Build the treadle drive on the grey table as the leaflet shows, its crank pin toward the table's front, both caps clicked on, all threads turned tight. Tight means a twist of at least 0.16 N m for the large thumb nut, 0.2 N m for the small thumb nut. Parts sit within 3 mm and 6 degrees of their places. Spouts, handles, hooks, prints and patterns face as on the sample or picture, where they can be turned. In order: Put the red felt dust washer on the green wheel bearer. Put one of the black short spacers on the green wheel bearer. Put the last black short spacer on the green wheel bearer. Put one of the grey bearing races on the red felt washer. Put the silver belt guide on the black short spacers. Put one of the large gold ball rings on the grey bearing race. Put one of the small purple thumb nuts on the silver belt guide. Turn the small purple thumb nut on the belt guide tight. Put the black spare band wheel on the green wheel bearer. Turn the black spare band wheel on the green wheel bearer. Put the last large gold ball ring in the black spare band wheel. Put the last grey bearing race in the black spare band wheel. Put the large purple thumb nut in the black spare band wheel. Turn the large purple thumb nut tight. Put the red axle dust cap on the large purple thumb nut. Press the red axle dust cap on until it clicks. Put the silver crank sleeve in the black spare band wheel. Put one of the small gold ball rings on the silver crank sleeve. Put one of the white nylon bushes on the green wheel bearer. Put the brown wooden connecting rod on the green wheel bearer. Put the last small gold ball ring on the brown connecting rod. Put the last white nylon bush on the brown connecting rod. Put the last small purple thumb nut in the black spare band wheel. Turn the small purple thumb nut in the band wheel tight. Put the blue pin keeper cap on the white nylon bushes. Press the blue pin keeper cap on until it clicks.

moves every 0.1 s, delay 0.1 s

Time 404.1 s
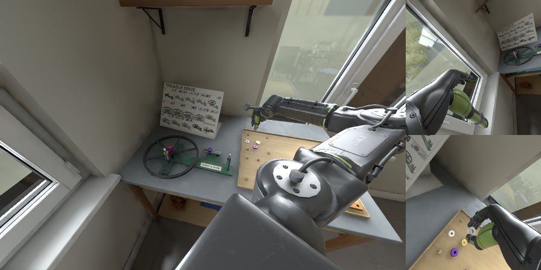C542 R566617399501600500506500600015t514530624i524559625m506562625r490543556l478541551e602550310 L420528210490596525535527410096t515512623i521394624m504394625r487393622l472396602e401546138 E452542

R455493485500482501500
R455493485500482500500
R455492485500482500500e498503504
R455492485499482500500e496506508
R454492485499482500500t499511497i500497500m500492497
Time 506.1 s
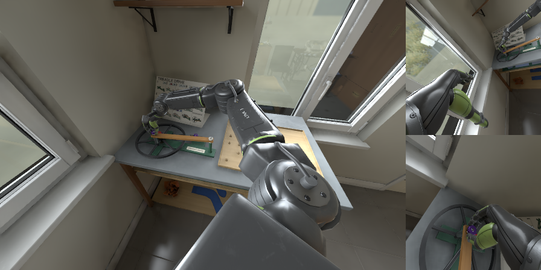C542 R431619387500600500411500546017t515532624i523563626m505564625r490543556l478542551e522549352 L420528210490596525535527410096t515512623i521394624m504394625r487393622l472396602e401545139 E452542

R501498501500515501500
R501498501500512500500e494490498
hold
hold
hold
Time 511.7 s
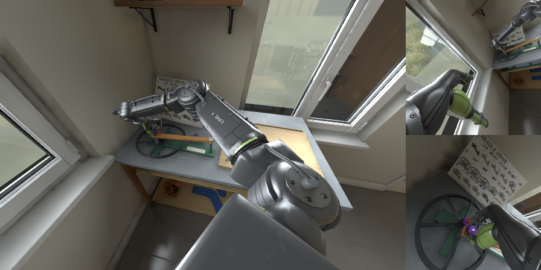C542 R432619388500600501529499596016t513532624i523562625m505564625r490543556l478542551e496547342 L420528210490596525535527410096t515512623i521394624m504394625r487393622l472396602e402546138 E452542

Rt504518494i499490497m501491497
Rt500499500i500499500m500499500
Rt500498500i500502500m500502500
Rt500497500i499504500m499504500
Rt501495500i499507500m500507500r500499502l500499501
Ri500506499m500504500r500496504l501497503
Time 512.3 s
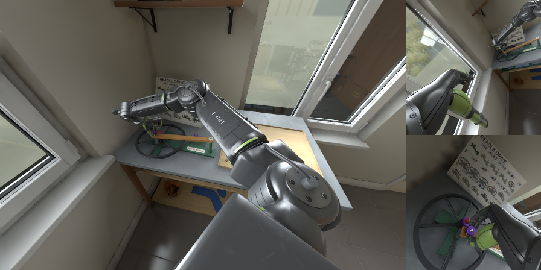C542 R432619388500600501530499596024t513527624i523565626m505566625r490543556l478542551e496547343 L420528210490596525535527410096t515512623i521394624m504394625r487393622l472396602e402546138 E452542

Rt502496500i501503500m501501500r500499505l501498505
R500500499t502499500r500499503
Rr500501505l500500502
Rl500501503
R501499500500491500500t500501500l500500503
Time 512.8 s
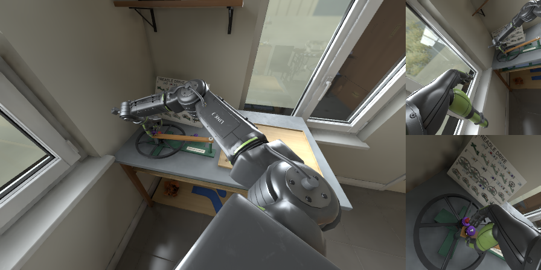C542 R432619388500600500529500596031t515524624i524569626m506569625r490541563l478539556e495547343 L420528210490596525535527410096t515512623i521394624m504394625r487393622l472396602e402546138 E452542

R501499500500474500500r500500502
R502499501500460500500e536491515
R502499501500453500500r500499501l500500501
R502500500500452500500r500499501e537498512
R501499500500456500500l501500501
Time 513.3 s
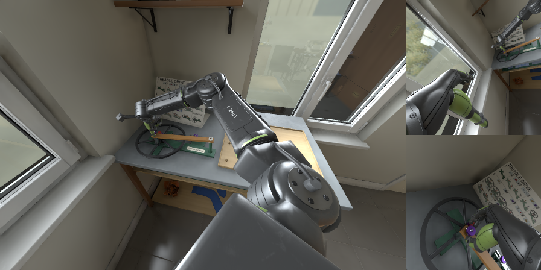C542 R432619388500600501459500591030t515524624i524569626m506569625r490541565l478539559e513544349 L420528210490596525535527410096t515512623i521394624m504394625r487393622l472396602e401546138 E452542

R501499500500460500500
R501499500500465500500
R501499500500469500500
R501499500500472500500
R502499501500483500500
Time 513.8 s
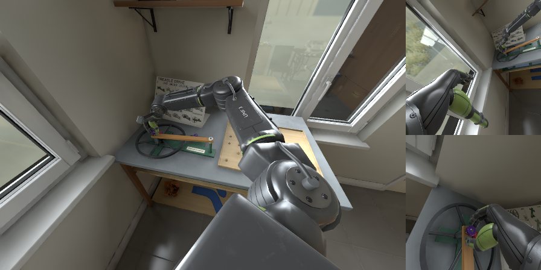C542 R432619388500600500412500548030t515524624i524569626m506569625r490540566l479539559e522549352 L420528210490596525535527410096t515512623i521394624m504394625r487393622l472396602e401546138 E452542

R502499500500494501500
hold
hold
R500498499500500499500
R500498498500499498500
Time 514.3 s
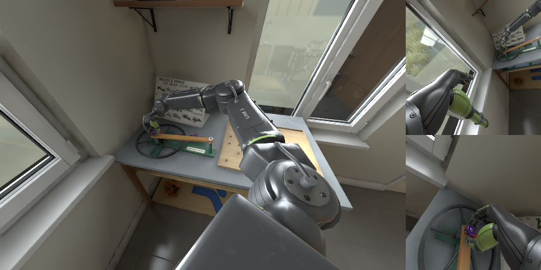C542 R432619388499600500410499543030t515524624i524569626m506569625r490540566l479539559e523550352 L420528210490596525535527410096t515512623i521394624m504394625r487393622l472396602e401546138 E452542

R500498498
hold
hold
R501499499t500504500i500494500m500495500
hold
Rt500504500i500493500m500495500
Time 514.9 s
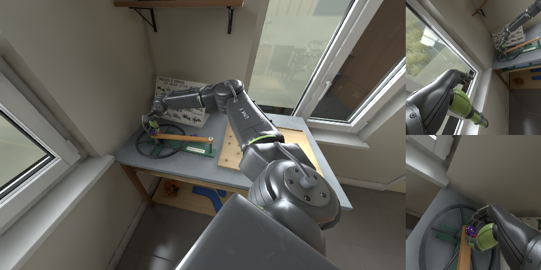C542 R431619387501600500410501543024t515527624i524565626m506565625r490540566l479539559e522550352 L420528210490596525535527410096t515512623i521394624m504394625r487393622l472396602e401546138 E452542

Rt500504500i500493499m500495500
Rt500505499i499496499m500497499
Rt502519494i498490496m500491496r500500498l500500498
Rt503531487i497485494m499486493r500500497
Rt504534485i497483493m499484492l500500497
Rt503534485i497482493m499483492r500500497
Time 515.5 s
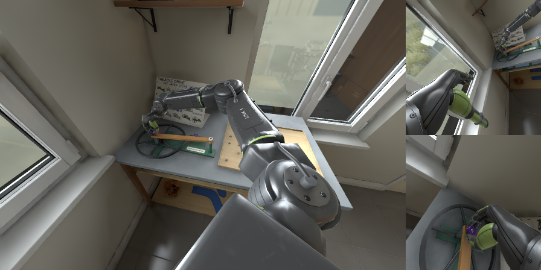C542 R431619387501600500410501543017t516531624i524561625m506563625r490540564l479539558e522550352 L420528210490596525535527410096t515512623i521394624m504394625r487393622l472396602e401546138 E452542

Rm500482492r500500497l501501498
Rl501501498
Rr500500497l501501498
hold
Ri497484494r500501497l500500498
hold
Rl500500498
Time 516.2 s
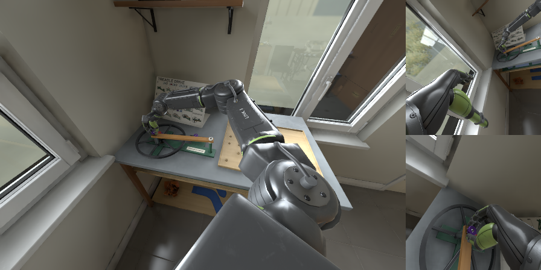C542 R431619387501600500410501543016t516531624i524561625m506563625r491541558l479540553e522550352 L420528210490596525535527410096t515512623i521394624m504394625r487393622l472396602e401546138 E452542

Rr499501498l500501498
hold
R501499500
Rr500502499
R501499500500501500500
R501499500500506500500
R501498501500512500500e496488498
R501498501501515500500
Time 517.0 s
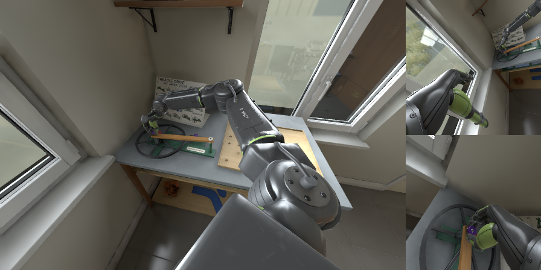C542 R431619387501600500411501546016t515531624i524560625m506563625r490543556l478542551e522549352 L420528210490596525535527410096t515512623i521394624m504394625r487393622l472396602e401546138 E452542

R502498501501514500500
R502499501500508500500
hold
hold
hold
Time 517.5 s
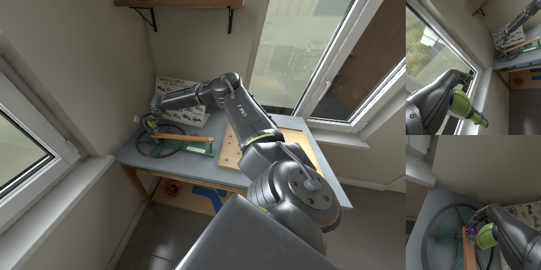C542 R431618388501600500421500562016t512531624i525560625m506564625r490543556l478542551e520545351 L420528210490596525535527410096t515512623i521394624m504394625r487393622l472396602e401545139 E452542

hold
Rt508533485m499481490
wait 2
R502499501500507500500
R502498501500513500500
R502499501500515500500
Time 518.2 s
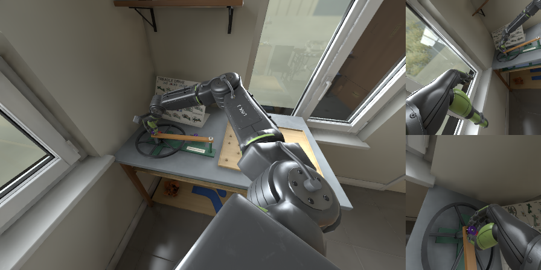C542 R431618387501600500424501565015t513531624i525560625m503563625r490543556l478542551e519544351 L420528210490596525535527410096t515512623i521394624m504394625r487393622l472396602e401545139 E452542

R502499502500514500500e496504500
R502498502501509500500
hold
R503499502500501500500
Rt510533485i496484493
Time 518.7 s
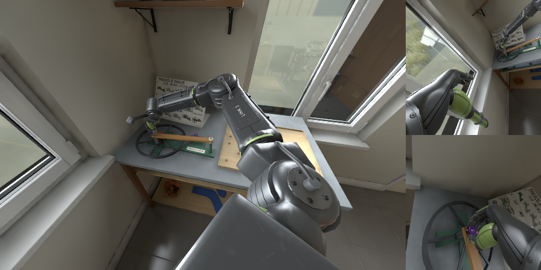C542 R431619388501600501437500577015t512531623i525560625m503563625r490543556l478542551e518545351 L420529210490596525535527410096t515512623i521394624m504394625r487393622l472396602e402546138 E452542

R503499502500501500500
hold
hold
hold
R503499501500507500500
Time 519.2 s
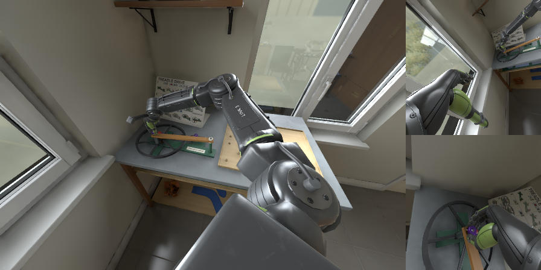C542 R431619388501600500437500578015t513531624i525560625m503563625r490543556l478542551e518545351 L420529210490596525535527410096t515512623i521394624m504394625r487393622l472396602e402546138 E452542

R503499502500513500500
R503499502500515500500
R503498502500515500500
R503499502500510500500
hold
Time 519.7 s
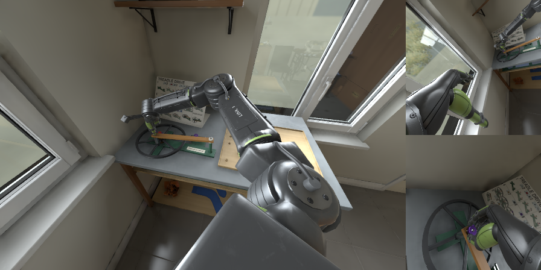C542 R431619388500600500455500590015t513531624i525559625m503563625r490543556l478542551e514545350 L420529210490596525535527410096t515512623i521394624m504394625r487393622l472396602e402546138 E452542

hold
hold
Rt511533484i496483493
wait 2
R503498502500509499500
R503498502500515499500
R503499501501511500500
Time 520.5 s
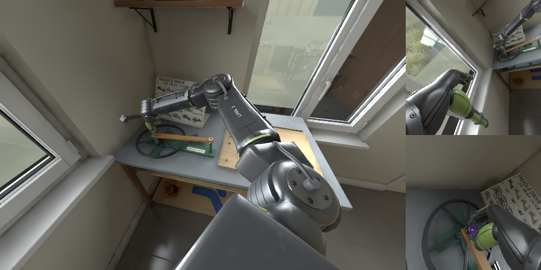C542 R431619388501600500463500593015t514532623i525559625m503563625r490543556l478542551e512545349 L420529210490596525535527410096t515512623i521394624m504394625r487393622l472396602e402546138 E452542

hold
R504499501500502500500
Ri495482493m502481491
hold
hold
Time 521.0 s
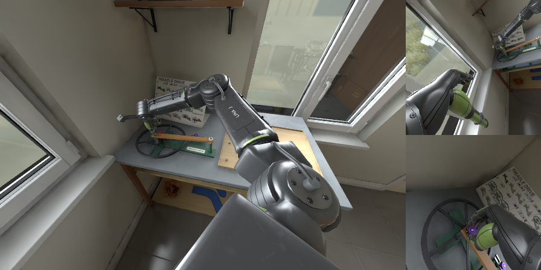C542 R432619388500600501469499595015t514531623i526559625m505563625r490543556l478542551e511545349 L420529210490596525535527410096t515512623i521394624m504394625r487393622l472396602e402546138 E452542

Ri495481491m499482491
hold
hold
R502498501500508500500e492497497
R502498501500515500500
R502498500500511499500t510534484i494480491m499483492
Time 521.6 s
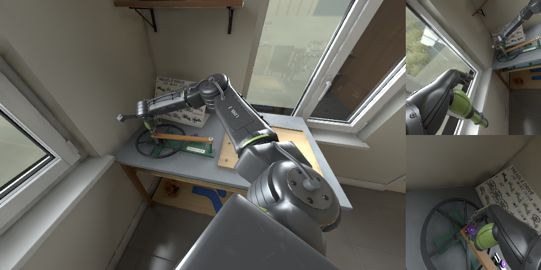C542 R432619388500600501473499596016t514531623i526560625m507563625r490543556l478542551e510544348 L420528210490596525535527410096t515512623i521394624m504394625r487393622l472396602e402546138 E452542

hold
hold
Rt513535484i495482492
hold
hold
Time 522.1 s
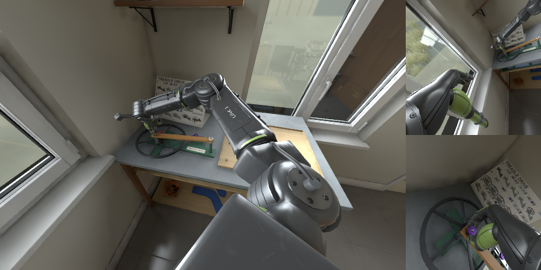C542 R432618388501600501482499598017t513530623i523561625m507563625r490543556l478542551e508544348 L420528210490596525535527410096t515512623i521394624m504394625r487393622l472396602e402545138 E452542

Rt514535484i498481493
hold
hold
Ri496480492
hold
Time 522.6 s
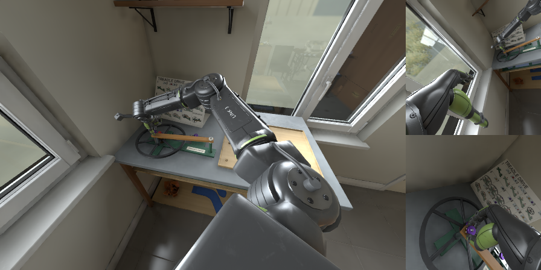C542 R432618388501600501482499598017t514530624i524561626m507563625r490543556l478542551e508544348 L420528210490596525535527410096t515512623i521394624m504394625r487393622l472396602e402546138 E452542

R502499500499503500500
R502499500499509500500
R502499500500514500500
R502499500500511500500
hold
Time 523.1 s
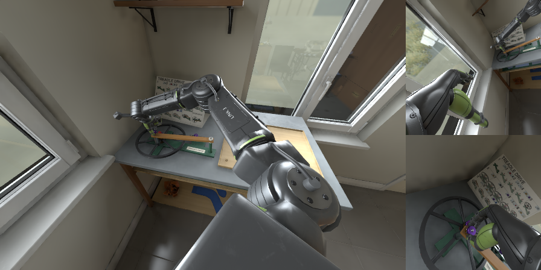C542 R432619388501600501494500600017t514530624i523561626m507563625r490543556l478542551e504545347 L420528210490596525535527410096t515512623i521394624m504394625r487393622l472396602e402546138 E452542

hold
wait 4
Rt507519494i499490497m499491496
Rt500499500i500499500m500499500
Rt500498500i500502500m500502500
R502498500500501500500t500496500i499504500m500504500
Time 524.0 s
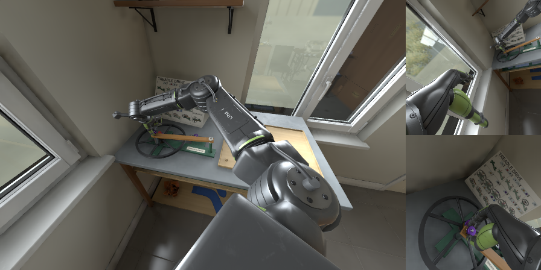C542 R432618388501600500496500600020t513528624i523562626m507563625r490543556l478542551e504545347 L420528210490596525535527410096t515512623i521394624m504394625r487393622l472396602e402546138 E452542

Rt501494500i500509500m500509500r500499502l500499501
Rt502495500i500509499m500506500r500497503l501497503
Rt501497500i501505499r500499505l500498505
Rt501500500r500499503l500499503
Rt500501500m499500500r500501505l500500502
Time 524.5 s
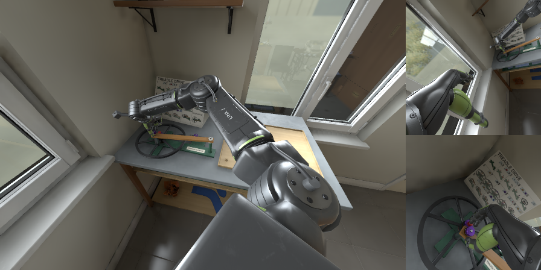C542 R432618388501600500497500600034t515522624i523571625m507570625r490541560l478539555e504545346 L420528210490596525535527410096t515512623i521394624m504394625r487393622l472396602e401546138 E452542

Rr500499505l500501503
Rt500501500r500499505
hold
Rl500500502
R501495500t500504500i500497500m500496500l501499502
R501486500
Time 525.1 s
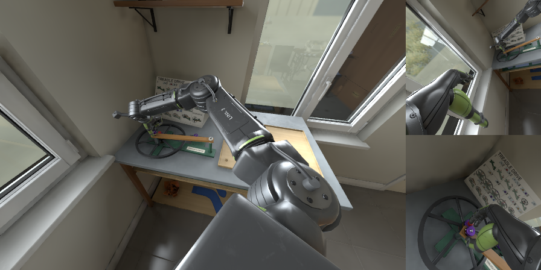C542 R432618388501600500497500600033t515523624i524571625m506570625r490540566l478540558e504545346 L420528210490596525535527410096t515512623i521394624m504394625r487393622l472396602e401546138 E452542

R504481500t500504500i500497500
R509483500i500500501m500499500
R519489499500498500500t501511497i499496499m500495498r500500498l500500498
R531495498500497500500t500503500i500499500m500498500r499500500l500500499e532488507
R543499498500496500500t501510497i499495498m500494498r500501498l500500498
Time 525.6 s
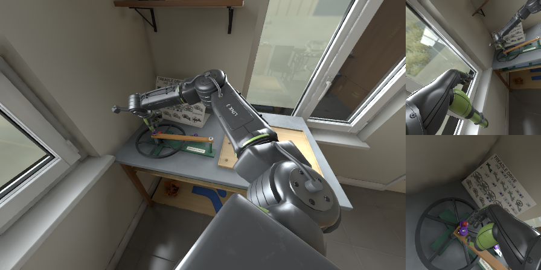C542 R438611388501600501495499600019t515532623i523566625m506564624r490540565l479539559e514539349 L420528210490596525535527410096t515512623i521394624m504394625r487393622l472396602e402546139 E452542

R551500496499496500500t500498501i500500501m500501501r500500501l500500501e555500509
R555500495499495500500t499495501m500503501e561509507
R556499496499495500500t499492502i501502501e563507501
R555499497499495500500e561505495
R554500496499495500500e560513491
